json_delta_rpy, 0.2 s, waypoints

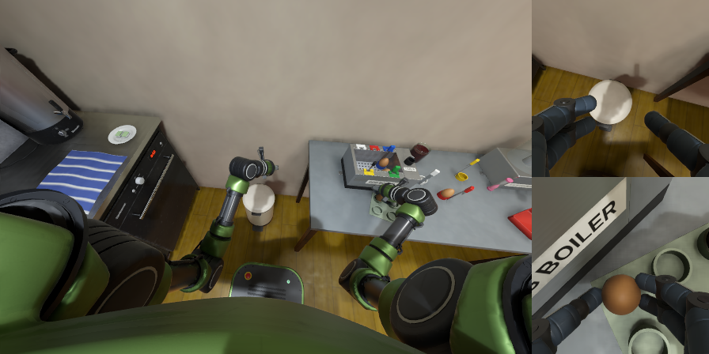R 535 -496 45, 34 -28 -90, -64 -77 0, 31, tips 0 -25 145, 12 23 147, -12 24 147. L 567 77 129, 55 10 -83, 18 -98 0, 46, tips 0 32 145, 12 -31 146, -12 -31 146. Base. Camera 102 7 808, 52 7 -85, 12 -99 0

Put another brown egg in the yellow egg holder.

{"right": {"position": {"x": 0.5, "y": 0.4, "z": 62.7}, "grip": 0.13, "thumb": {"thumb_x": 0.0, "thumb_y": 7.7, "thumb_z": -2.5}, "index": {"index_x": 0.0, "index_y": -6.0, "index_z": -2.0}, "middle": {"middle_x": 0.0, "middle_y": -7.0, "middle_z": -2.0}}, "left": {"position": {"x": 0.0, "y": -0.2, "z": 0.1}, "rotation": {"roll": 0.2, "pitch": -0.7, "yaw": -0.3}, "thumb": {"thumb_x": 0.0, "thumb_y": 0.1, "thumb_z": 0.0}, "index": {"index_x": 0.0, "index_y": 0.8, "index_z": -0.1}, "middle": {"middle_x": 0.0, "middle_y": -0.2, "middle_z": 0.0}}, "base": {"forward": 0.0, "left": -0.4, "turn_left": 0.0}}
